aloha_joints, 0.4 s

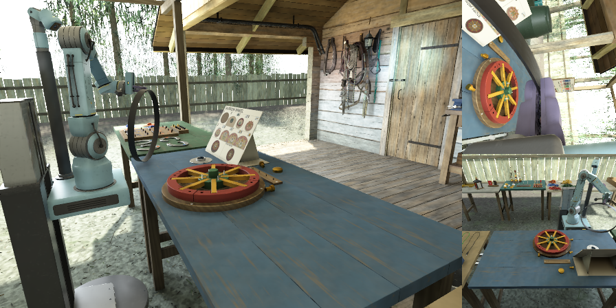R joints -42 -1 27 130 -116 113 3, 332 192 380, 86 -50 -12, 10 -6 99, 2. Torso joints 509. Base. Camera 94 -1268 413, 42 87 -25, 90 -44 -3
[-0.739, -0.019, 0.471, 2.271, -2.016, 1.977, 0.052, 0.03, 0.509, 0.000, 0.000, 0.000]

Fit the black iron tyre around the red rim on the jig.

[-0.632, -0.066, 0.384, 2.238, -2.083, 2.081, -0.081, 0.00, 0.509, 0.000, 0.000, 0.000]
